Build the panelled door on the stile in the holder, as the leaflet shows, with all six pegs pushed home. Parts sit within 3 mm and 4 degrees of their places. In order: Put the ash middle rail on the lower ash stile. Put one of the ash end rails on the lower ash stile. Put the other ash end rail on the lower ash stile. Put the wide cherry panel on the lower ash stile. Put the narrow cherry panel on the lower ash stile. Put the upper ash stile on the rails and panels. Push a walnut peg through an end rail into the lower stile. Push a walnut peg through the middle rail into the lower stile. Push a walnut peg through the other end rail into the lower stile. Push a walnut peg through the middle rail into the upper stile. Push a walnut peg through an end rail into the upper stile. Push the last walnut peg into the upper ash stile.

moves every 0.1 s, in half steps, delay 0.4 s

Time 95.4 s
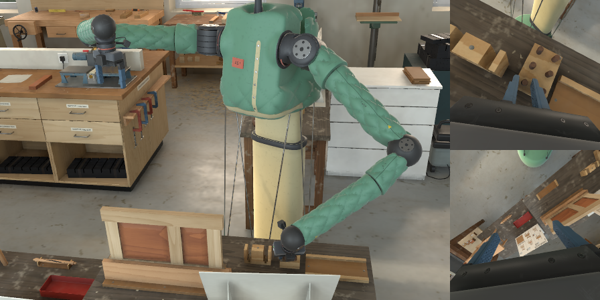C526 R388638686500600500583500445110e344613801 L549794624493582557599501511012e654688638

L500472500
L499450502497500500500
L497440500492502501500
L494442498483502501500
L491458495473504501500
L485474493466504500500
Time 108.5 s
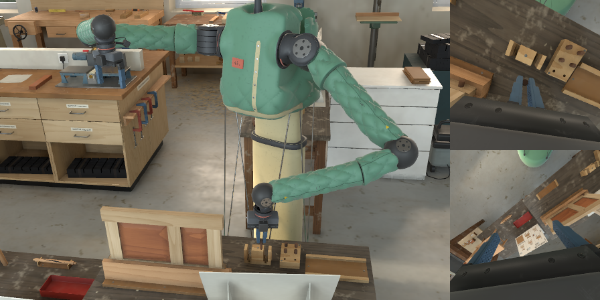C526 R388638686500600500583500445110e344613801 L521771618495600504600505502012e645691633

L406528499459504502500e401560502
L405530501459504502500e398556505
L402528501459506502500e394554510
L403524499459506502500e395550513
L403516499459506502500e393544512
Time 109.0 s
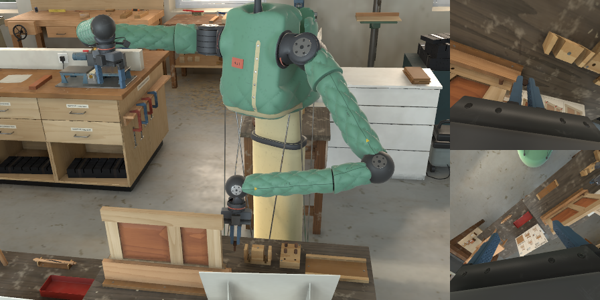C526 R388638686500600500583500445110e344612801 L497773616494595470600505494012e623705632

L402512501459506502500e389538513
L405506501459506502500e391532515
L409500502462506502500e396524514
L422496502467504501500e407518513
L446496502477504502500e431510510
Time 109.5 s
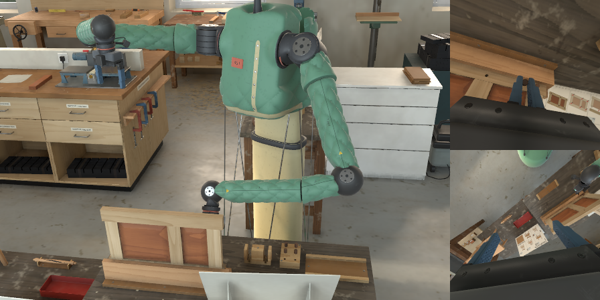C526 R388638687500600500583500445110e344612801 L471779615491578438599503489012e597717634

L473496501489502501500
L493498502
L503498500500500500500
hold
hold
